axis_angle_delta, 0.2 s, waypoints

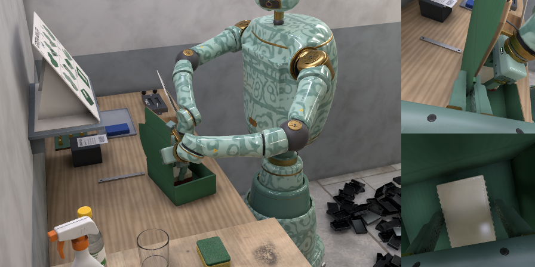R 513 93 48, 28 2 -96, 10 -100 0, 79. L 567 199 180, 6 -84 -54, -100 -7 -1, 8. Base. Camera 964 1419 917, -34 -82 -46, -92 39 -2

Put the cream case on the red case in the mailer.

right position: -0.4 -0.1 2.7
left position: 0.0 0.0 0.0; rotation: -1.00 -0.06 0.06 0.1; gripper: 0.8
base: 0.0 0.0 0.0
